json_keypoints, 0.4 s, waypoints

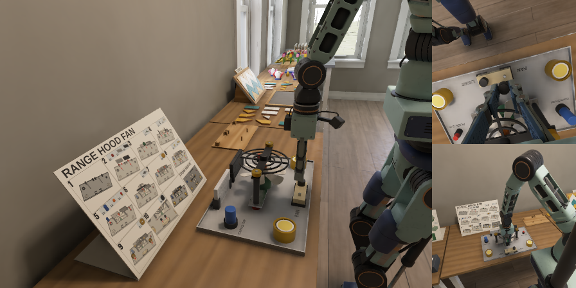R 334 236 116, 0 0 -100, -2 100 0, 23. Base. Camera 295 935 535, 35 -83 -44, -93 -37 -5
{"arm": {"points": [333.6, 236.9, 236.0, 333.9, 215.1, 116.1, 333.1, 257.8, 115.9]}, "base": [0.0, 0.0, 0.000]}

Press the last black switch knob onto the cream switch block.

{"arm": {"points": [327.1, 239.4, 193.3, 327.4, 223.6, 73.3, 326.8, 255.5, 73.3]}}
